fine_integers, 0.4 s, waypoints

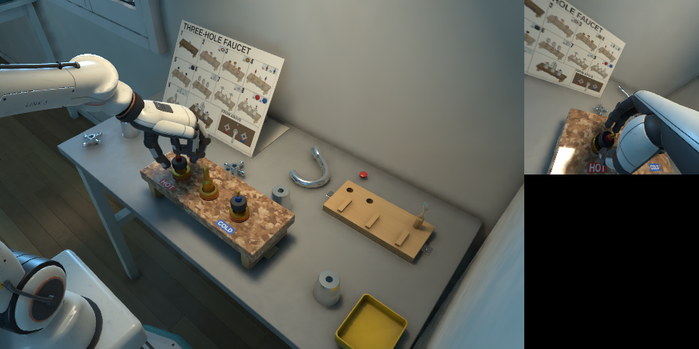R 484 103 144, 0 0 -100, 92 -39 0, 43, tips 20 33 176, 34 98 178, 8 98 178, -14 60 85, -31 57 77. Base. Camera 86 -519 777, 54 47 -70, 66 -76 -1
48374,10331,14420,-26153,-17406,-47,4334,2028,3330,17617,3385,9761,17771,831,9827,17775,-1405,6002,8539,-3145,5724,7714,0,0,0

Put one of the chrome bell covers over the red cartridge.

48802,11364,17420,-26150,-17417,-61,6290,2155,2397,17617,3382,10753,17771,911,10874,17762,-1401,5708,9278,-3057,5701,8238,6,13,0
